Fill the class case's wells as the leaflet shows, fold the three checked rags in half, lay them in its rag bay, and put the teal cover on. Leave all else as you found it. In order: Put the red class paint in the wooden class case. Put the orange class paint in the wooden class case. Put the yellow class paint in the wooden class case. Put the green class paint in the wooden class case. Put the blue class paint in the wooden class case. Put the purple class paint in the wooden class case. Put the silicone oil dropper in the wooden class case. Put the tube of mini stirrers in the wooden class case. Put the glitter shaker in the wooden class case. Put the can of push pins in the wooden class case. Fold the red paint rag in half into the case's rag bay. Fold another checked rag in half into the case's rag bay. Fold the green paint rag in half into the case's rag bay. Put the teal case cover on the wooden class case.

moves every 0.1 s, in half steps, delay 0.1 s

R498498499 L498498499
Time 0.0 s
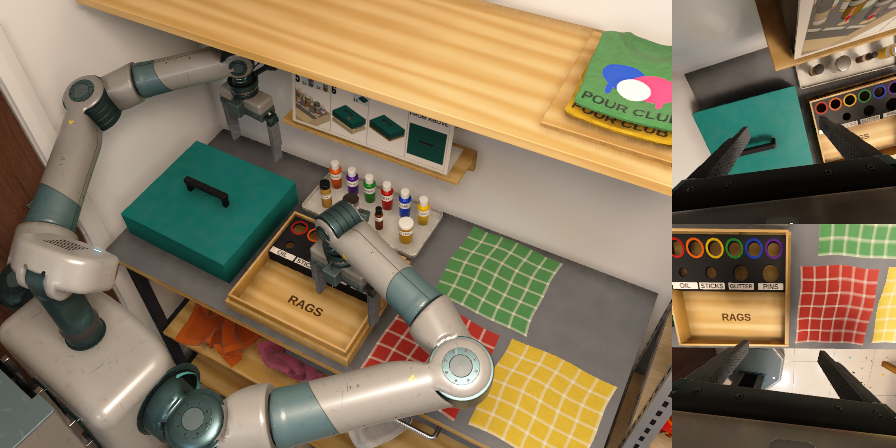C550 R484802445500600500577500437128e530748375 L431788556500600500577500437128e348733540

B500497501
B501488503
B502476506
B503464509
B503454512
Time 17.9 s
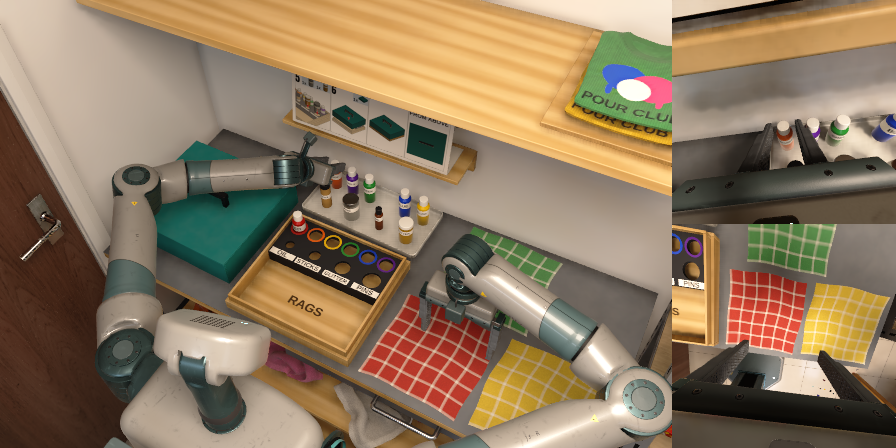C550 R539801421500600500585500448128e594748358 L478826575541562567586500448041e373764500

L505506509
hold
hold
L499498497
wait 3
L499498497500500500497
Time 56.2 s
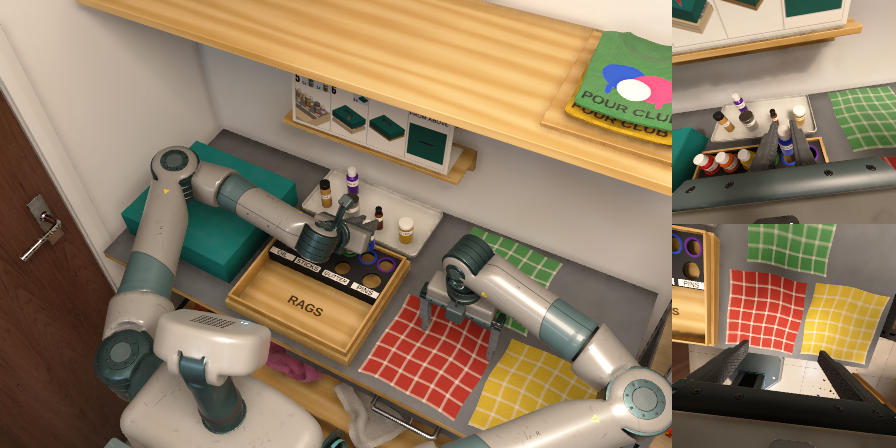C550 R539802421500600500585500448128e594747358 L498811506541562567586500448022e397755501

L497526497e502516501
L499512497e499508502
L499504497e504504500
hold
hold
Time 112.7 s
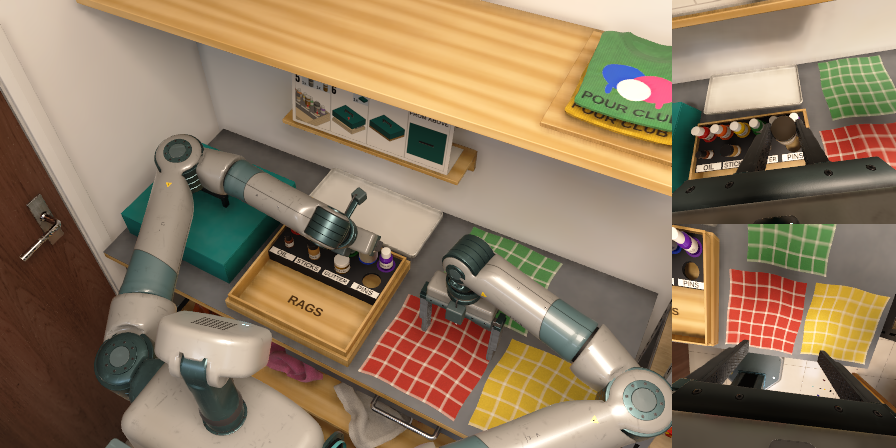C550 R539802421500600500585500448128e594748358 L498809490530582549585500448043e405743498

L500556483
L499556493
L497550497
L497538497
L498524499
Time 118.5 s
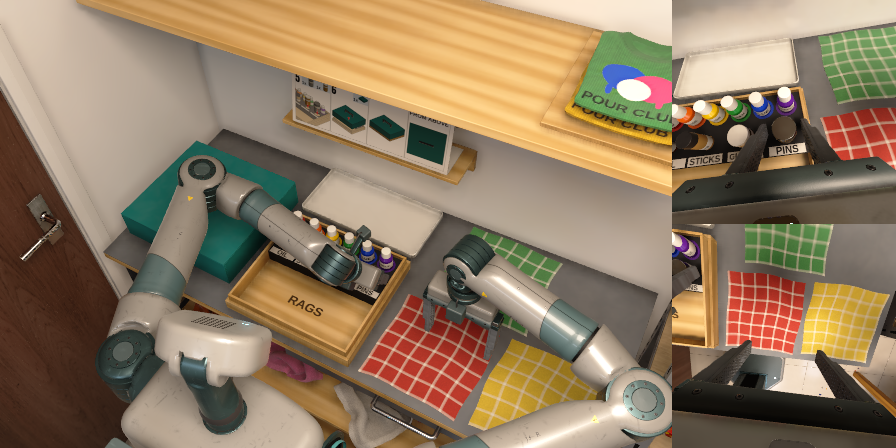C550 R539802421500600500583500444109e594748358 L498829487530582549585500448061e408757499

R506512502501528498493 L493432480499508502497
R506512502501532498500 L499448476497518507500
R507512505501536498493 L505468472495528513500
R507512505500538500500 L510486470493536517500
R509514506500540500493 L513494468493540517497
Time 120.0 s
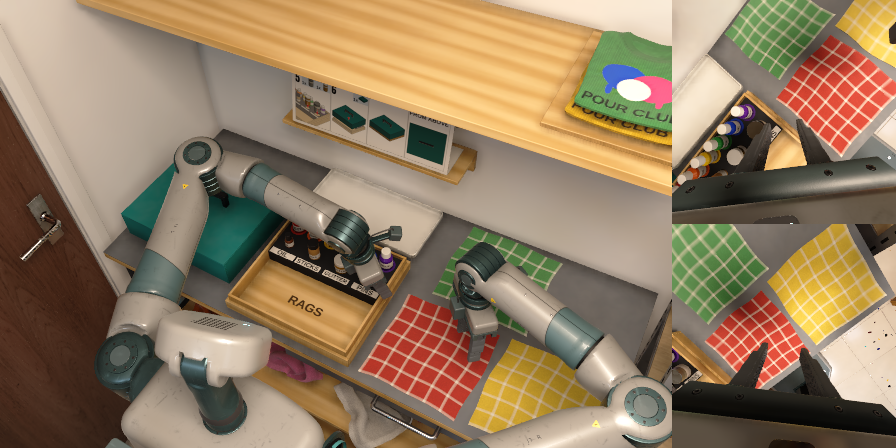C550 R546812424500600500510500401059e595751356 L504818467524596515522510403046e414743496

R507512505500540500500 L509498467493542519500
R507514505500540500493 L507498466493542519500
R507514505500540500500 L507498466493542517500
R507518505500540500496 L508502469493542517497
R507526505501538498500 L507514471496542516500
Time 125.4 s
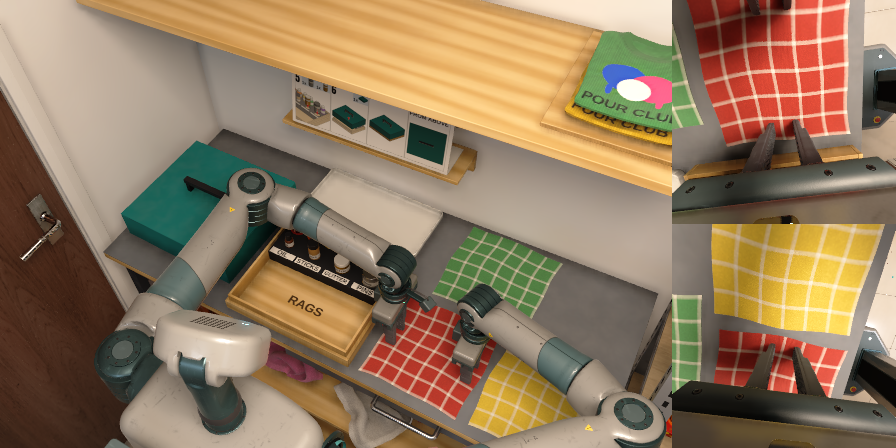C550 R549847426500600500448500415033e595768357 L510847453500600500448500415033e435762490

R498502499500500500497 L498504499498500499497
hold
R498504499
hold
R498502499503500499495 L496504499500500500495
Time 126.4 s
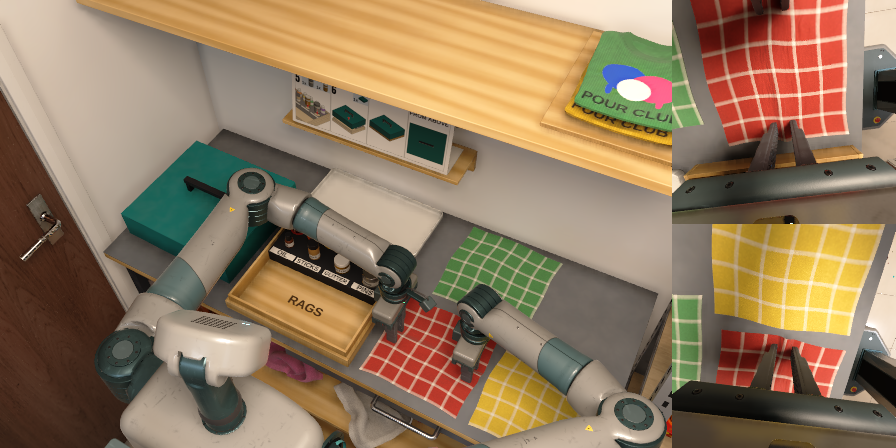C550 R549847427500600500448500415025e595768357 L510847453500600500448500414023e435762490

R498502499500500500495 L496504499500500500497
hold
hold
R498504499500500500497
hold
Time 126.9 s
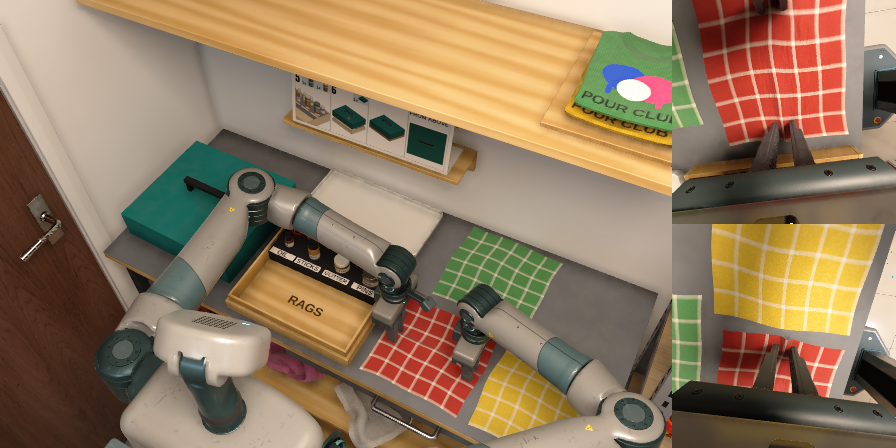C550 R549847426500600500448500415018e595768357 L510847453500600500448500414020e435762490

hold
R498504499501500498497 L496506499500502500495
hold
L496504499
hold
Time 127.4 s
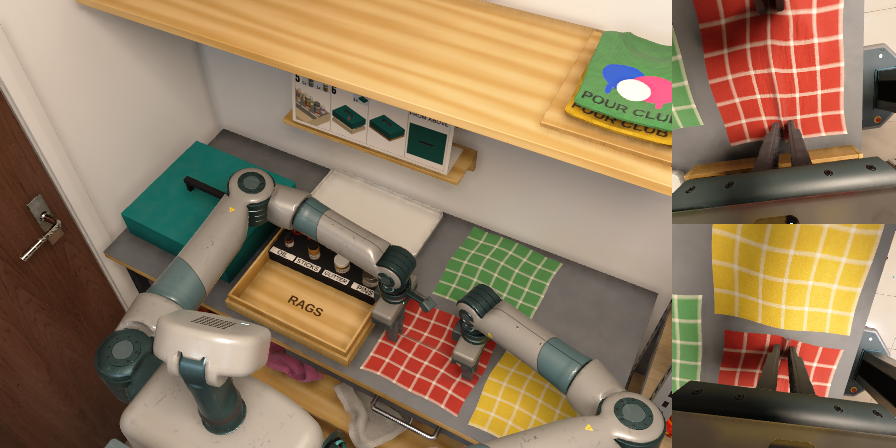C550 R549847426501600500448500415015e595768357 L510847453500600500447500415015e435762490

R500502500500500500495 L497504501498500499495
hold
R500504500500500500497 L497504501500498500497
hold
R500504500500500500497 L496506500502500501497
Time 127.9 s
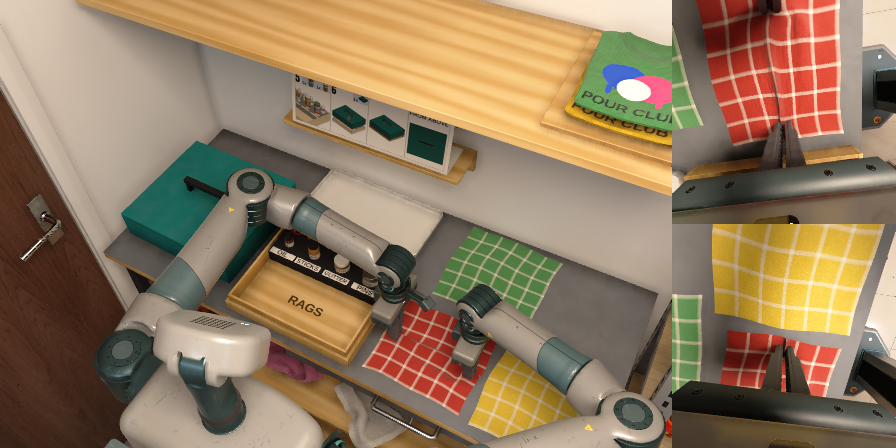C550 R549847427500600500448500415007e595768357 L510847453501600500448500415006e435762491

hold
L496504500
hold
R500502500
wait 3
R500496500 L496496500
R500486500 L496488500
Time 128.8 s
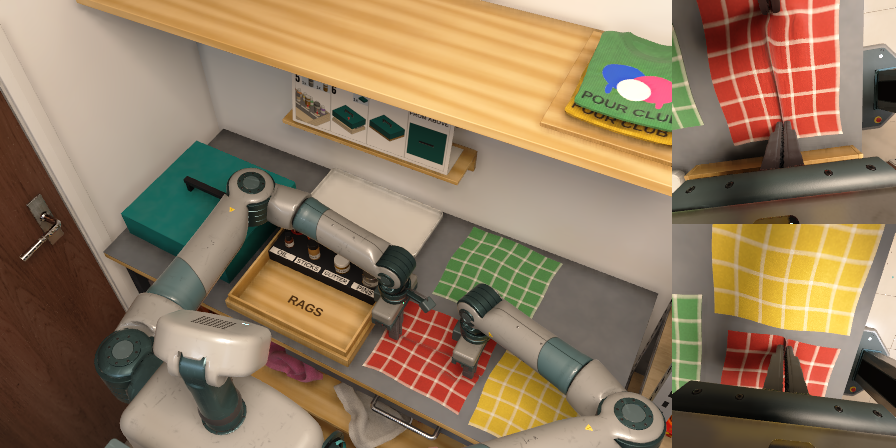C550 R549847427500600500448500415004e595768357 L510847453500600500448500415002e435762491

R500476500 L496478500
R499468497 L496468500
R499460497 L496460500
R499454497 L496456500
R501448498 L496450499
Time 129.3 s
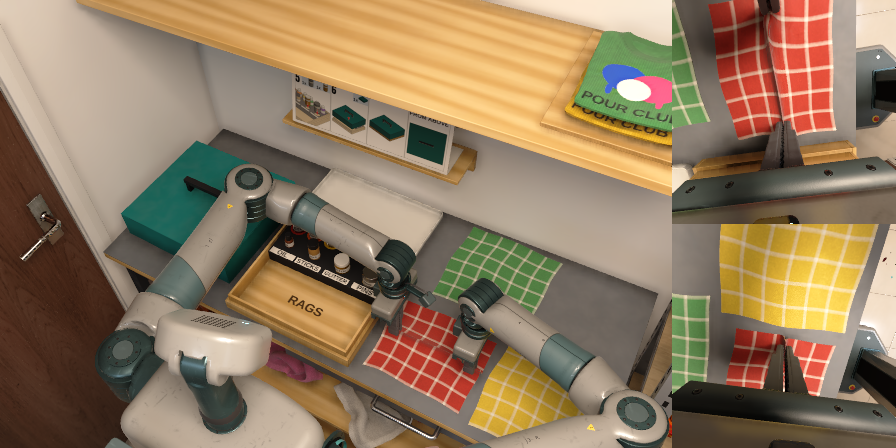C550 R549840427500600500448500415004e595765356 L510840453501600500448500415002e434758491

R500444500 L496444499
R500440500 L496442500
R500440500 L494442498
R500440500 L494440498
R500440500 L494440498e497462497
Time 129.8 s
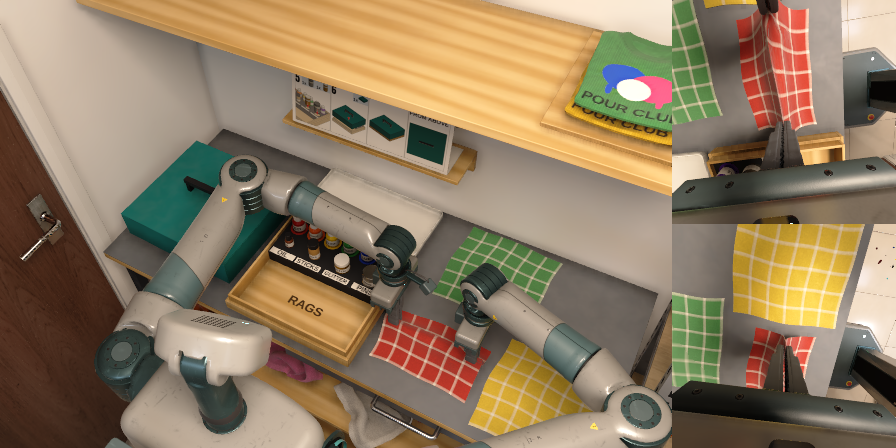C550 R549828427500600500448500415004e595759356 L509828453501600500448500415002e433751491

R500440500 L496440499e497464497
R500440500 L496442499e498462495
R500440500e497464503 L494442498
R500440500 L494442498
R501444498 L494444498
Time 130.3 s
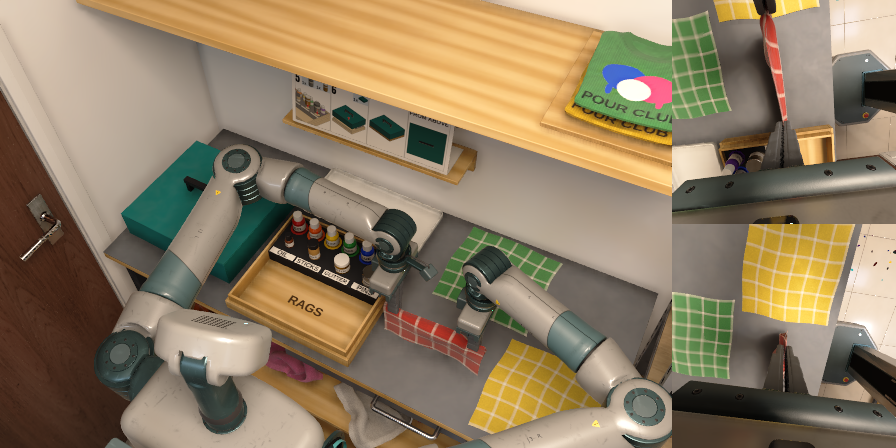C550 R550815428500600500448500415004e595752356 L509816453501600500448501415002e433743490

R499450497 L494450500
R499462497 L496462500
R498472499 L496472500
R500482500
L496492500
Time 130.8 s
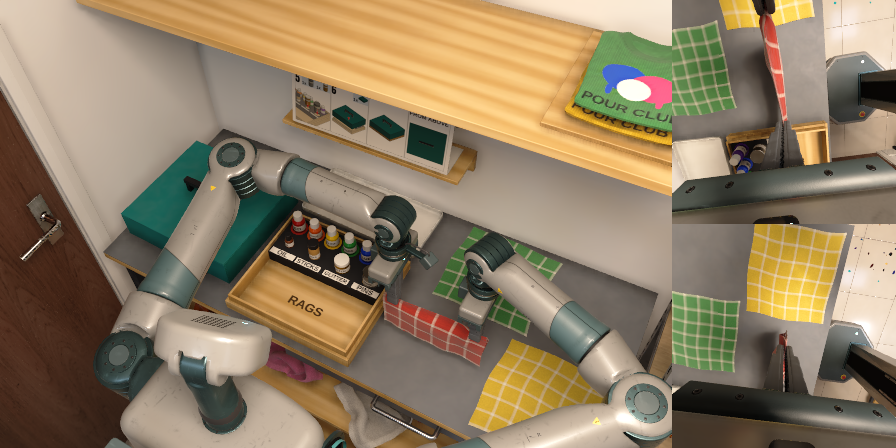C550 R550808428500600500448500415004e594748356 L509808453501600500448500415002e432738489

hold
hold
hold
hold
R499498497
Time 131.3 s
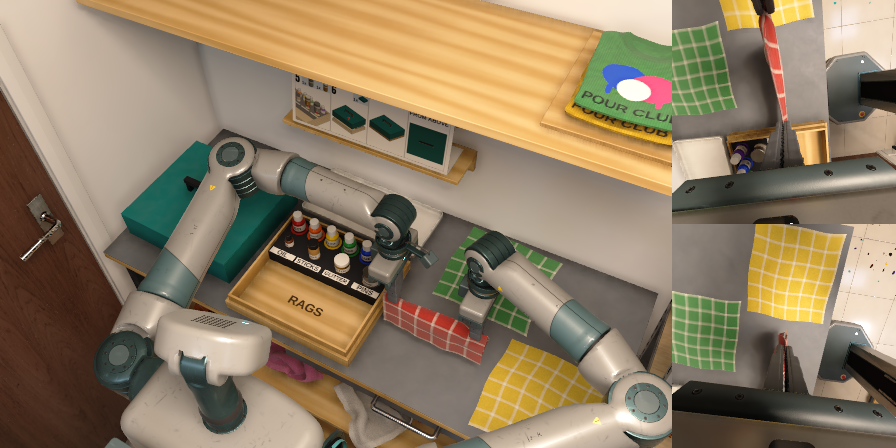C550 R550808428500600500448500415004e594748356 L509807453501600500448500415002e432738489

L496500499
hold
hold
hold
hold
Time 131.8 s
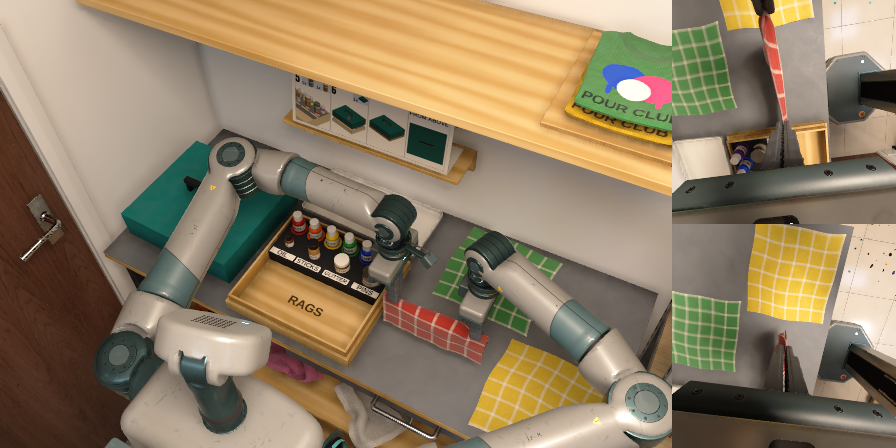C550 R550808428500600500448500415004e594748356 L509808452501600500448500415002e432738489

hold
hold
hold
hold
hold
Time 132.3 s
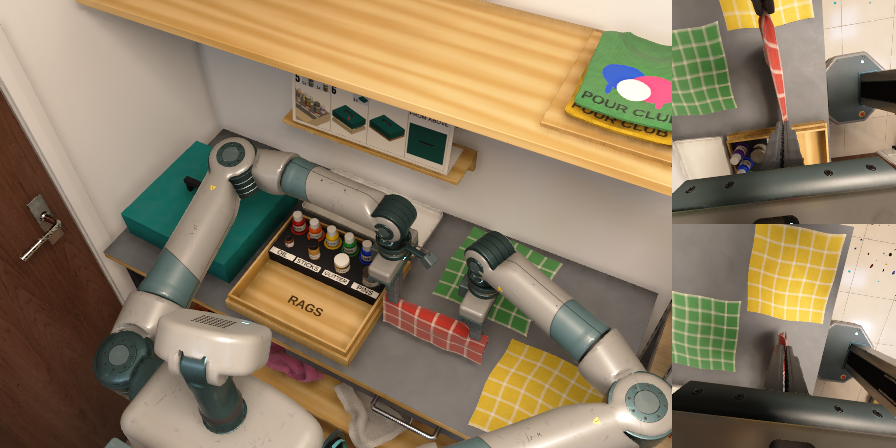C550 R550808428500600500448500415004e594748356 L509808452501600500448500415002e432738489

hold
hold
hold
hold
hold
R493494497 L489494500
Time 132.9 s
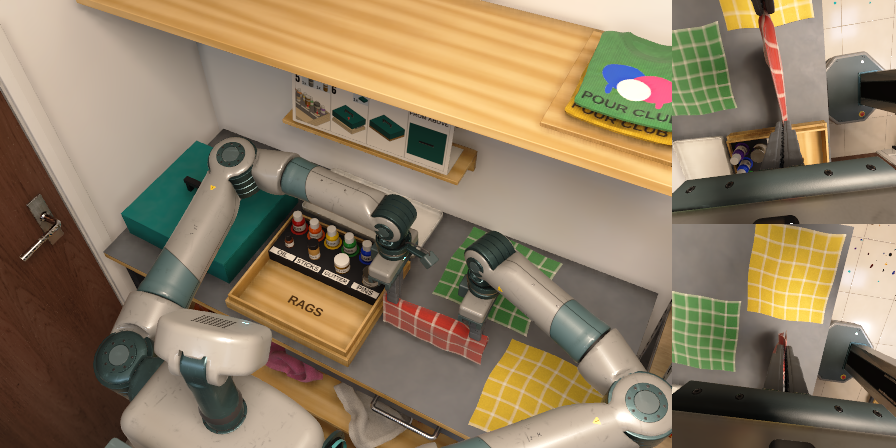C550 R550808428500600500448500415004e594748356 L509808452501600500448500415002e432738489

R486488499 L483490500
R473480498 L470480499
R462472498 L460474499499500502500
R448470501 L445470502
R438470505 L435472506
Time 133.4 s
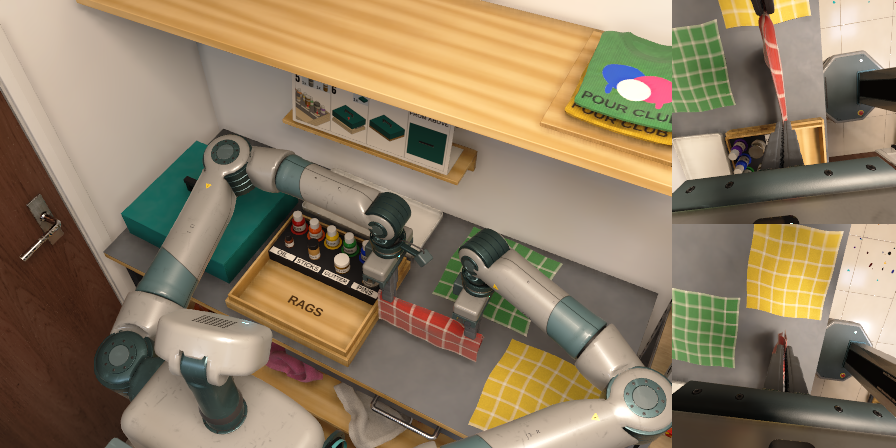C550 R544804428500600500448500415004e593745360 L503804452500600500448500415002e427736491

R426478512 L426478513
R420486518e475478563 L419486519
R416492522 L416492522
R413496524 L413496524e417496519
R412498525 L412498525
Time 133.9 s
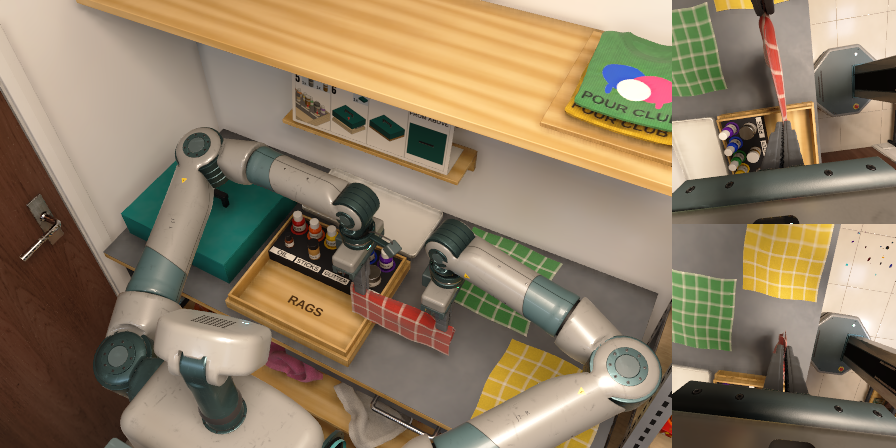C550 R529801431500600500448500415004e587741374 L488801456500600500448500415002e411735495

R412498525 L412498525
R415498524 L412498525
R415498524 L414498526
R415498524 L414498526
R415498524e446484571 L415500524
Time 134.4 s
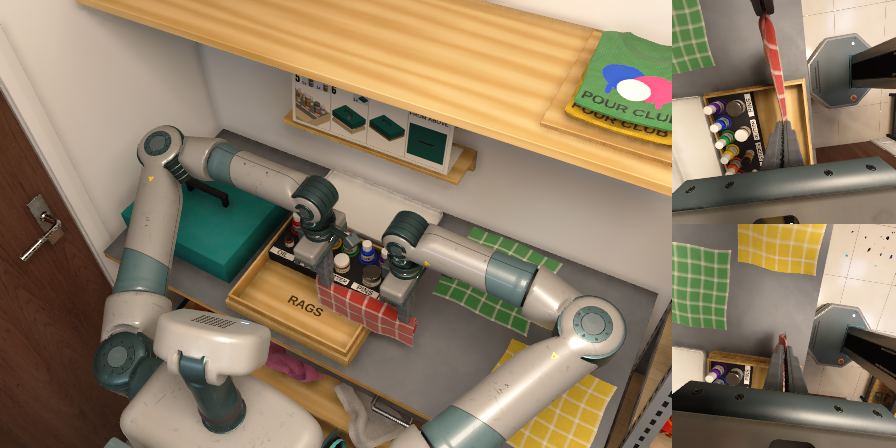C550 R510801437500600500448500415004e577738390 L470801462501600500448500415002e390736498

R415498524 L415498524
R415498524 L415498524
R415500524 L415498524
R417500525 L415498524e408512487
R419500524 L419498524e412510484
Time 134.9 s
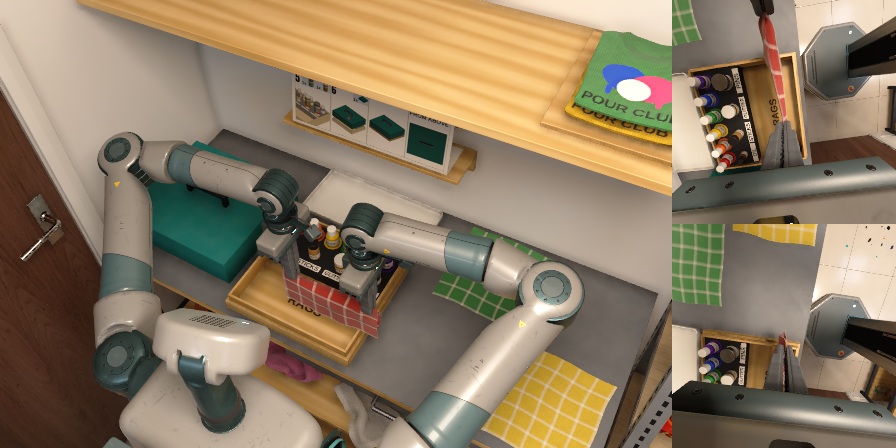C550 R491801443500600500448500415004e564735405 L451801468501600500448500415002e369739497

R423498521 L422498523
R428500519 L429500521
R435504517 L434504519
R445516515 L444514516
R452528511 L452526513
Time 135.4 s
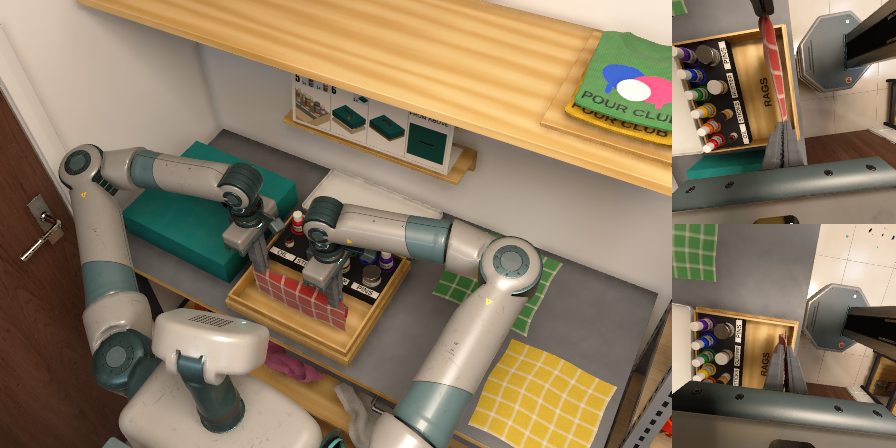C550 R475802449500600500448500415004e551735416 L434801473501600500448500415002e351743492

R467538506 L465538507
R480546503 L478544502
R493548497 L490546498
R500550496 L497546497
R503546499 L502546501
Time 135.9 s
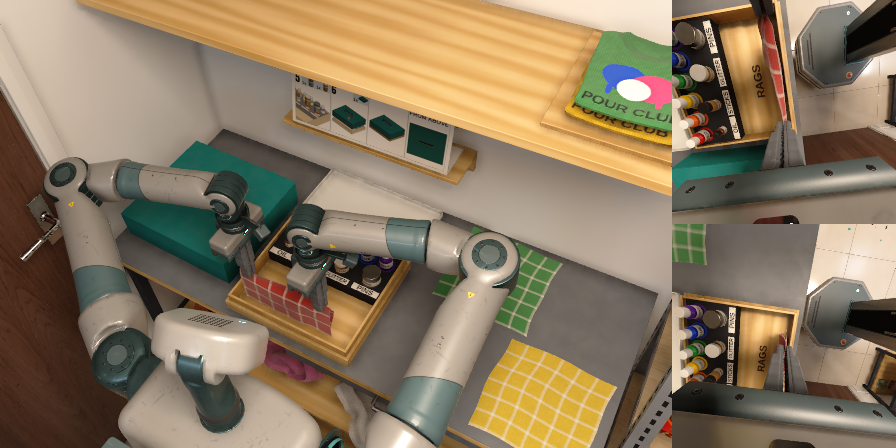C550 R469812450500600500448500415004e548740420 L428812475500600500447500415002e346749491

R506544502 L505542504
R509538510e501520503 L508536512e509514506
R514532514 L511530515
R516526519 L513526520
R518524520 L515524521
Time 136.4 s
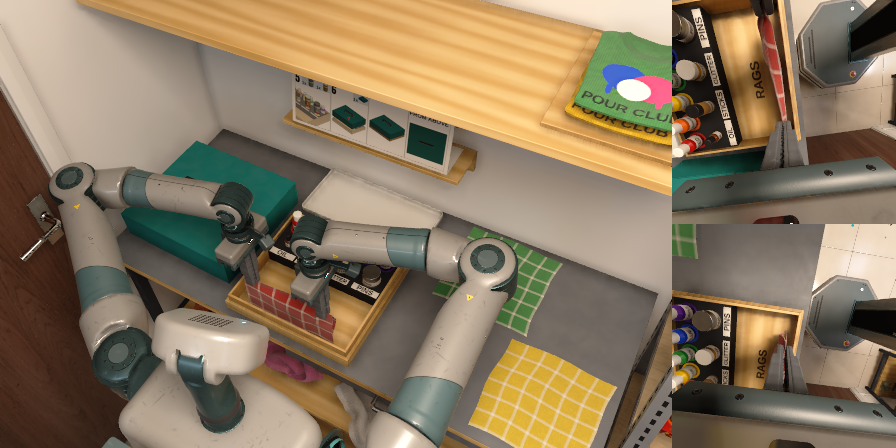C550 R470820453500600500448500415004e548745421 L430819477500600499448499415002e347753492

R517524522 L516524524
R517524522 L516522524
R518522520 L515520521
R518520520 L515518521
R516516515 L513516516
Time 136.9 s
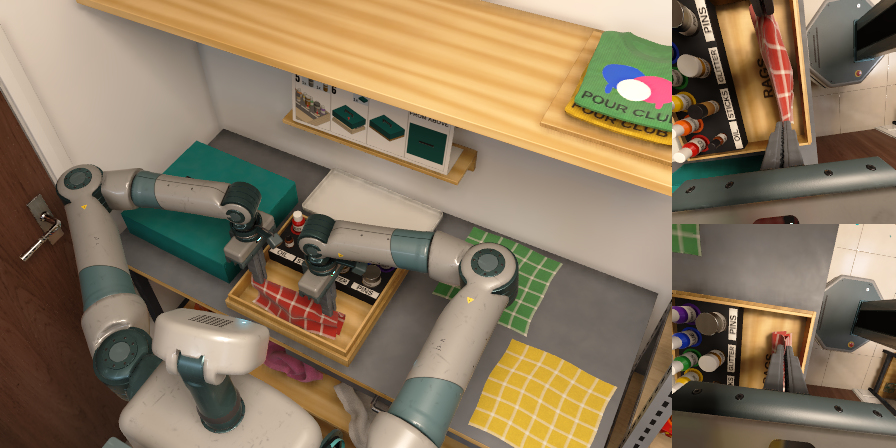C550 R473825458500600500448500415004e549749421 L433825483500600499448499415002e349756493

R512512509 L510510513502498501500
R507506503
R504502500 L504500501
hold
hold
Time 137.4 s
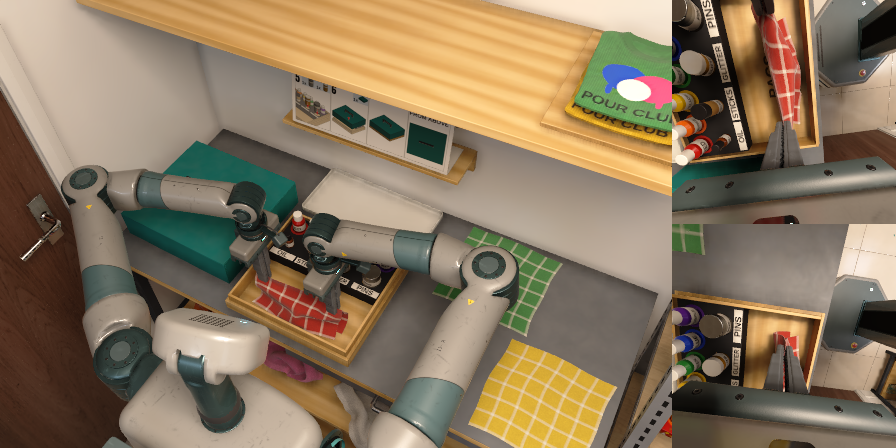C550 R475827460500600500448500415004e549750421 L434827485500600500448500415002e350756494

R506502500 L504502501
R509506506 L506506507
R513512511 L512512513
R515516517 L514516519
R518520520 L515518521
R517520522 L516518524
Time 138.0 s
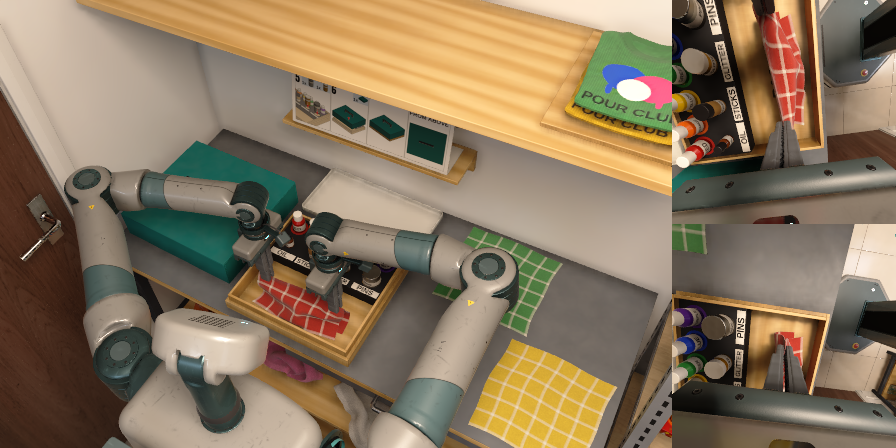C550 R477830464500600500448500415004e550753421 L436830488500600500448500415002e352758495

R518520520 L515520523
R516520519 L515520521
R517520517 L514520519
R517520517 L514520519
R515520517 L514520519
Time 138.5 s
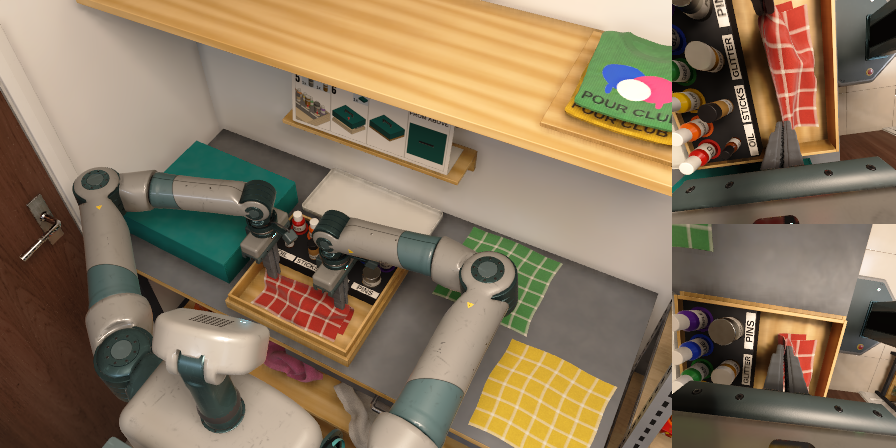C550 R480835469500600500448500415004e550756421 L439835493500600500448500414002e355761496

R515522517 L514522519e515506506
R514522514 L512520518
R514522514 L513520516
R512522513 L511520515
R512520513 L512520513
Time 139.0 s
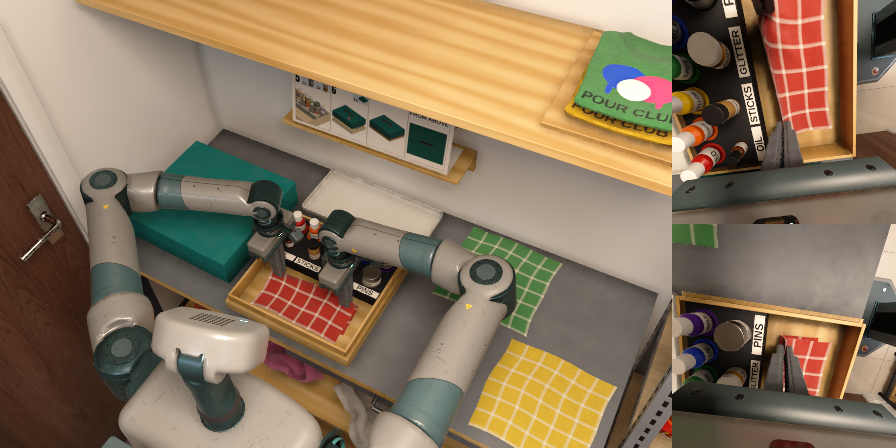C550 R482840472500600500448500415004e549759422 L442840497500600500448500415002e358762497

R511516511 L508516512
R508512507 L508510507500500500500
R506506502 L505504504
hold
hold
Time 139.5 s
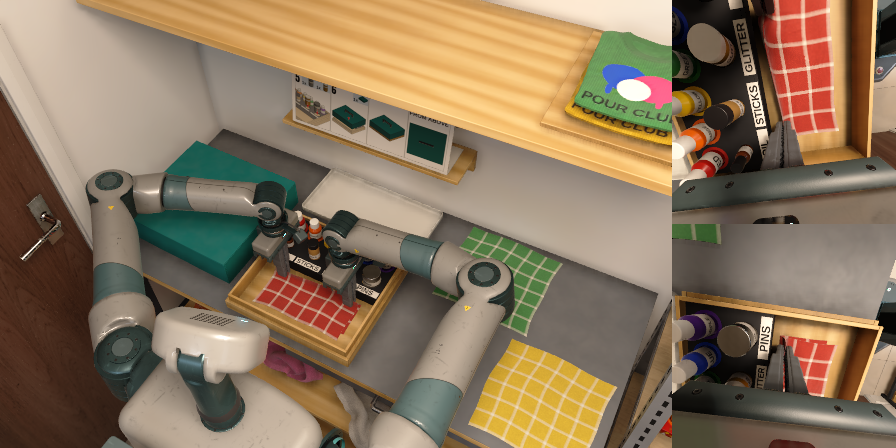C550 R484843475500600500448500415004e549761422 L443843499500600500448500415002e359764497

R503498497
hold
R503498497500500500514 L501498498500500500516
hold
hold
R499498497
